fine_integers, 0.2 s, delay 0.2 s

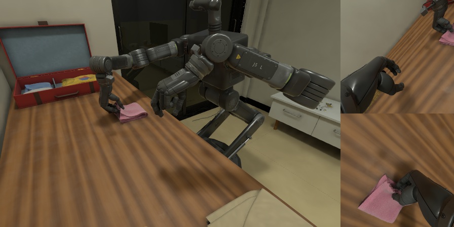R 585 -32 43, -63 0 -77, 77 0 -63, 4, tips 14 34 125, 21 53 126, 3 53 125, -13 54 122, -29 55 110. L 535 326 192, 10 -4 -99, -93 35 -10, 30, tips 15 -24 125, 24 -69 125, 6 -69 125, -10 -40 66, -21 -39 59. Base. Camera 788 746 471, -46 -73 -51, -85 53 0
58547,-3176,4349,-18208,-18261,6531,372,1449,3430,12482,2085,5306,12614,344,5298,12540,-1327,5351,12195,-2858,5513,11019,53508,32621,19250,-17598,25282,-1323,2975,1527,-2437,12470,2373,-6918,12529,640,-6906,12547,-968,-4018,6618,-2110,-3870,5943,0,0,0

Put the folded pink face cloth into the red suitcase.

60015,-3115,5017,-18487,-18537,6195,3687,1500,2105,12467,2097,7283,12549,442,7206,12552,-1326,7303,12198,-2744,7460,10911,53509,32610,19250,-17591,25275,-1332,3021,1527,-2444,12470,2415,-7005,12571,637,-6902,12550,-975,-4035,6561,-2083,-3871,5943,2,4,-1
